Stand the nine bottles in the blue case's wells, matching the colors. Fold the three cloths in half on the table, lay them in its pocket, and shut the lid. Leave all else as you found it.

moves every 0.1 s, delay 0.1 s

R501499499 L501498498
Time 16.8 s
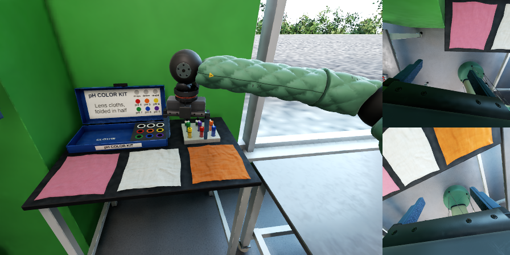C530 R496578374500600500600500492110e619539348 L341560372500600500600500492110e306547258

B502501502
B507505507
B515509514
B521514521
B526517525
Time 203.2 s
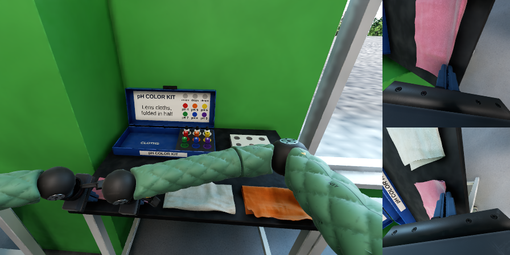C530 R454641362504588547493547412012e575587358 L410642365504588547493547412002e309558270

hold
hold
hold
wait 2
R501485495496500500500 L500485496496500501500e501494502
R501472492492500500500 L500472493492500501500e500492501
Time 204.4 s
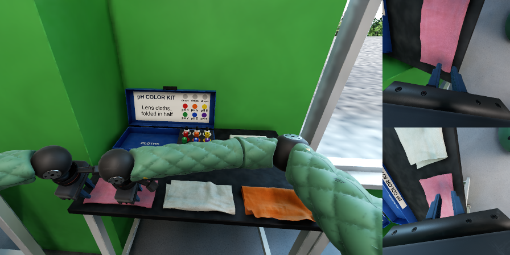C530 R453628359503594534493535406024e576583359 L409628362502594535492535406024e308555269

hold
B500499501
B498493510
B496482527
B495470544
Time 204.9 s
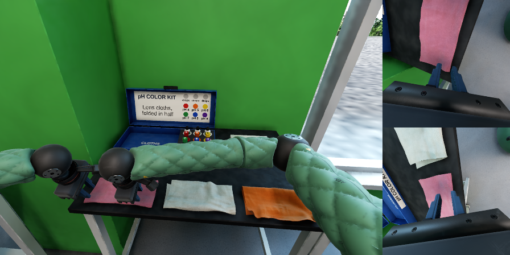C530 R454629358503594534493534406024e576583359 L410629362503594534493534406024e310555265

B494461555
B493459559
L501499500 B493462555
B494471542
B496483525
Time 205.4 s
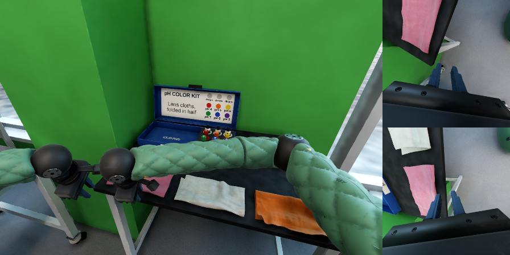C530 R453628359503594535493535407024e574583361 L409628362502594534493534406024e308555268

hold
hold
hold
hold
hold
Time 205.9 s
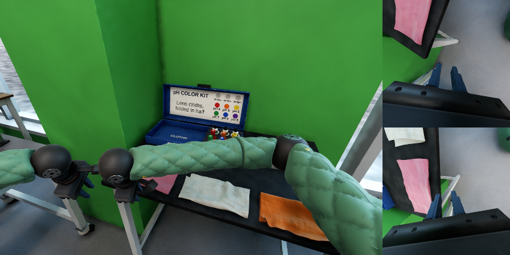C530 R454629359503594534493534406024e576583359 L409629362503594534493534406024e309555269

hold
hold
hold
hold
hold
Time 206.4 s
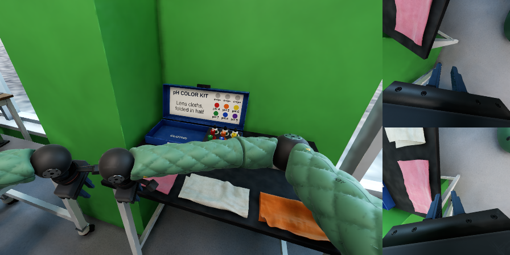C530 R453628359503594534493534406024e576583359 L409629362503594534493534406024e308555269

R511498498499501500518 L512498499499501500518
R523498498498502501500 L524498500498502501500
R535498498496503501500 L536498502497502501500
R541499497495503501500 L542498502496503501500
R543498497495503501500 L545497501495504501500e523482555
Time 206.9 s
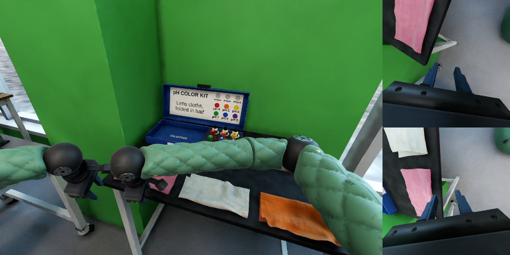C530 R464628358503595530489530405042e590584357 L420628363503595531490531405042e314550286

R543498496495503501500 L546497501495504501500e528482557
R543498496495503501500 L546497501495503501500e532484557
R544498496495504501500 L546498501495503501500e534487555
R543498497495504501500 L546498501495504501500e534488551
R543499497495504501500 L546498501495504501500e537490549
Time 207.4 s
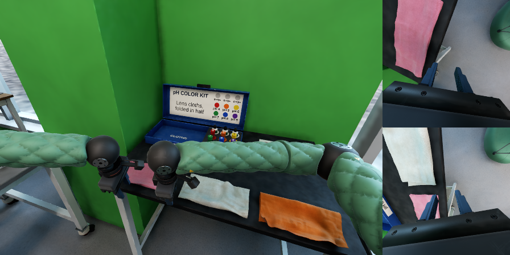C530 R487628356502598521483521404042e613586348 L445628364502598521483521404042e331541315

R542498497495503501500 L545498501495503501500e538492546
R543497496495503500500 L545498501495503500500e540493543
R543497496495504500500 L544497502496504500500
R542498497495504501500 L544497501496504501500
R543498497495503501500 L545498501495503501500
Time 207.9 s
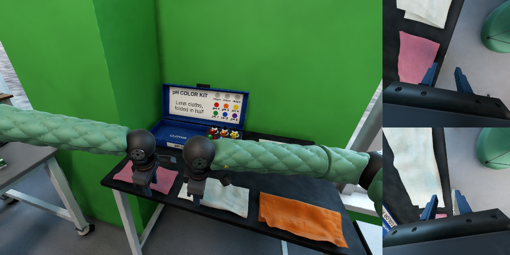C530 R510627355502599512476512404042e636585335 L468627365502599512476512404042e352536338

R542498496495503501500 L545498502495503501500e546498535
R542499496494505501500 L545498501494504501500e547498533
R540501496493505501500 L543499501494505501500e544501529
R535509497495503501500 L539508501496504500500e540508525
R530519498 L533518501498502500500
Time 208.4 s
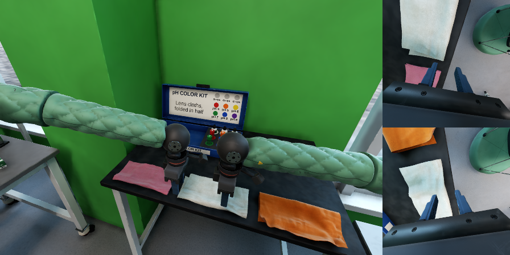C530 R532628353500600501469501405042e654585319 L492628366500600502469501405042e374536353

R519526499 L520526500
R507527499 L508528500
R500523499 L500524500
R498516499 L499517499
R499507499 L499507498
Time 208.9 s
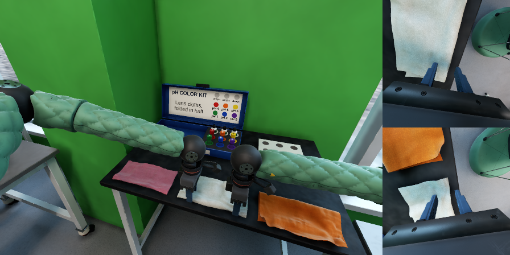C530 R539641353500600500468500405042e658590313 L499641366500600500468500405042e381544358

L500501499
L500498499500500500500
L499499499
Le501500501
hold
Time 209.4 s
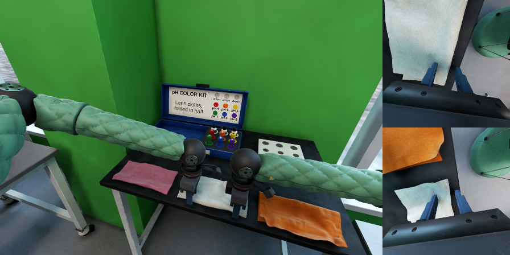C530 R539643353500600500468500405042e658591313 L499643366500600500468500405042e381544358

R498498499
R497499499
hold
hold
hold
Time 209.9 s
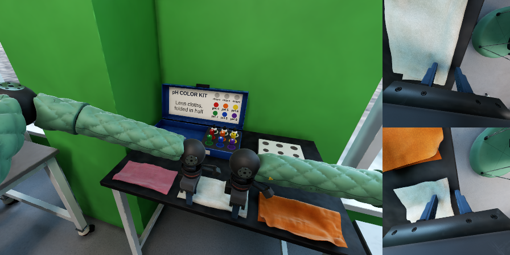C530 R538643353500600500468500405042e657591313 L499643366500600500468500405042e382543358

R499499499 L500500499
R499502499 L500502499
R500505499 L499505499
R500505499 L499505499
R499504499 L499504499
R499502499 L499503499
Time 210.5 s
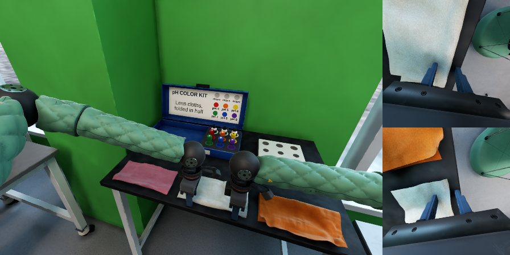C530 R538645353500600500468500405042e657592313 L499645366500600500468500405042e382545359

R499502499 L499502499
L499502499
R499501499
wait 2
R499501500500500500496 L500502499499500500496
R499501501 L500501500
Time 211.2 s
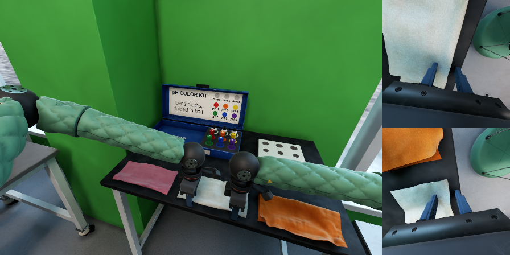C530 R538645354500600501468500405042e657592314 L499646367500600501468501405042e382546359

R500501501499500500496
R500501501499500500496 L499501500500500500496
R500501501 L500501500
R500501501500500500496 L499501500499500500496
R500500502
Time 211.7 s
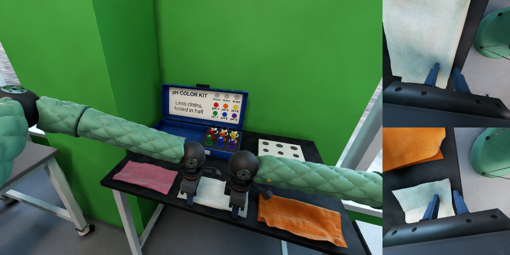C530 R539645355500600500468500405031e657592314 L500645367500600501468501405030e382546359

R500500501500500501496 L499501500499500500496
hold
R499500500500500500496 L499501499500500501496
hold
R499501499499500500496 L499501499500500500496
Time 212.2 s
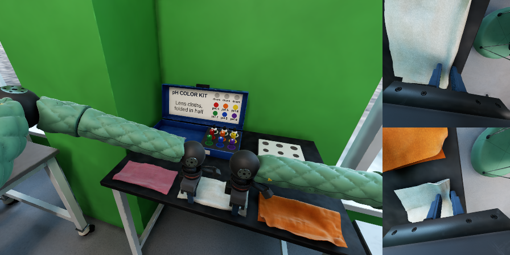C530 R539645355500600501468501405022e657592313 L500645368500600501468501405022e382545359

hold
R499500499500500500496 L499501498499500500496
hold
R500501498500500500496 L499501498500500500496
hold
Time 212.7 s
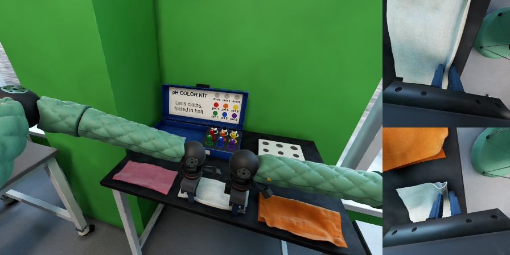C530 R539645355500600500468500405014e657592313 L500645368500600501468501405012e382546359

R500501498500500500496 L499501498499500501497
hold
R500501499499500500497 L499501498499500500497
hold
hold
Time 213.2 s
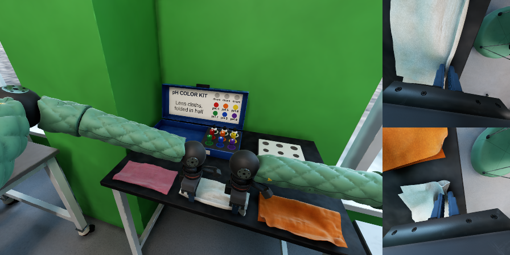C530 R539645355499600500468500405010e657592313 L500645368500600500468500405010e382546359

hold
R500501499500500500496 L499501498500500500497
R500501499500500500504 L499501498500500500497
R500501499500500499504 L499501498500500500497
L499501498499500500497
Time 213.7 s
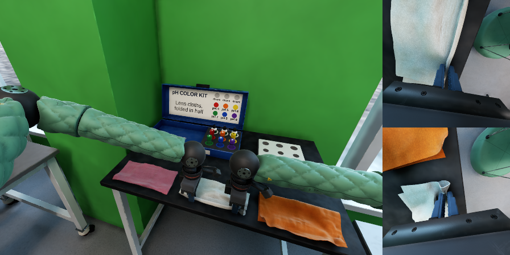C530 R539645355500600500468500405009e657592313 L500645368500600501468501405010e382546359

R500501499500500500500 L499501498499500501497
hold
L499501499500500500497
L499501499500500500497
L499501498499500500497
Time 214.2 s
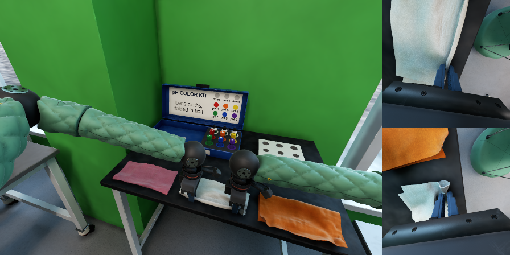C530 R539645355499600500468500405008e657592313 L500645368500600501468501405009e382546359

hold
hold
R501493501 L499493501
R501483503 L500484503
R502473506500500500504 L502473506500500500497
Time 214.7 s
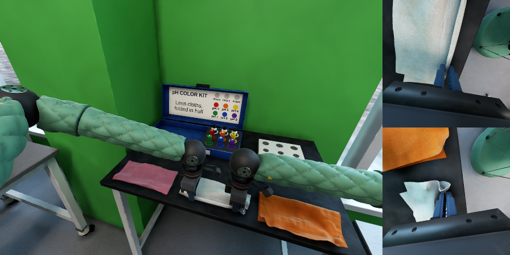C530 R539642356499600500468500405003e657591313 L500643368500600500468500405009e382544359

R502467508500500499504 L502466507e503485499
R502464508 L502463508501500500497e501481498
R501463508500500500500 L502464509e501483498
R500465510 L500464511
R497466513 L497466512
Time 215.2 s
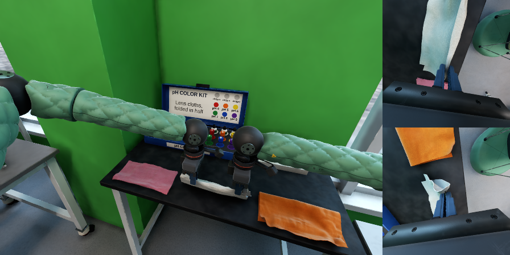C530 R540624361499600500468500405002e657582317 L501624374500600501468500405009e381534357

R492469515 L492470515500500500497
R486472517 L486473518
R480477520502500499500 L480477521501500500500e487493492
R477482521503500499500 L477482522502500499500e485495491
R474486522503500499500 L474486523502500499500
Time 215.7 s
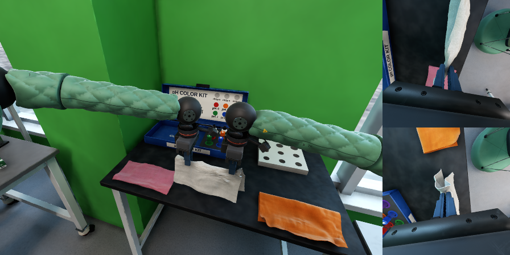C530 R533611371500600502468502405002e648576327 L494611384501600502468502405009e374529352

R473489522502500499500 L473489522502500500500
R473492522502500499500 L473491522503499500500
R473491522 L474490522
R474490521502500500500 L474490522502500499500e487503492
R474490522503500500500 L473490523e488502492
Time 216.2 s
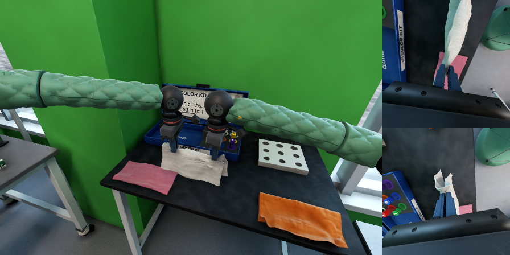C530 R518606384502600504468505405002e633573338 L480606397502600505468505405009e364529345

R474491522503500499500e470493519 L473491522502500500500e489503493
R474491522502500499500 L474491522503500500500e490504494
R474490522502500500500 L474490522e490504494
R474491521503500500500 L475490522502500500500e492504495
R475490521 L475490522502500500500e493505496
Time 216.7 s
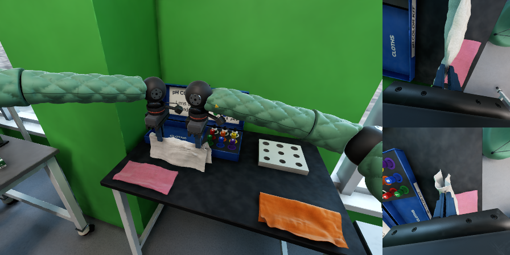C530 R504602397503600508468509406002e618569348 L465602409503600509468509406009e357529339

R475490522502500499500 L475490522502500500500e495504497
R476491523503500499500 L475491523503500500497
R477491525503500499500 L477490525503500499504
R481491527503500499500 L481491527503500499500
R485492530503500500500 L485492531503500500500e507504507
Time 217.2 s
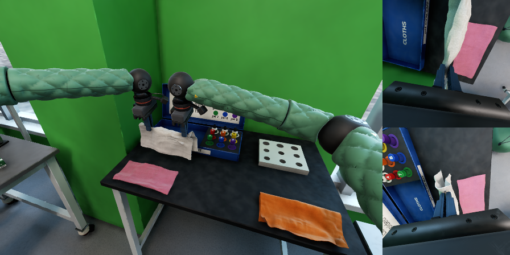C530 R491597411505599512468513406002e603564354 L453597423505599513468514406009e353530336

R492494533503500500500 L491494533503500500500e513504512
R498495535503500499500 L497494534503500500500e517504515
R503495535504500499500 L503495535503500499500e522505519
R508496534 L507497534e526505521
R511497534503500500500 L510497534503500500500e528507522
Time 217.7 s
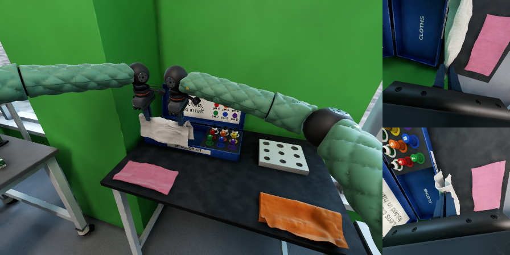C530 R490595430506598516468517407002e595560357 L451596443506598516468518407009e360530342

R513499533503500499500 L512498533503500500500e529508522
R513499533503500499500 L513498533503500499500e530509522
R513499532503500499500 L512497532503499499500e531508521
R512498529503500499500 L510498528503499499500e529508519
R510497524503500500500 L509498524503500500500
